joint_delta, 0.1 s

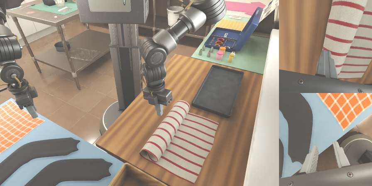R joints 94 19 -123 71 -61 14 16, 618 -241 932, 0 0 -100, -79 -62 0, 34. L joints 91 29 -121 95 -65 -9 129, 531 286 897, 7 14 -99, 45 88 15, 0. Torso joints 824. Base. Camera 1078 302 1482, -74 -14 -65, -15 99 -4

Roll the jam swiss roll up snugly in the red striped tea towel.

R500500500499500501499500 L495496500498501494505500 B500500500
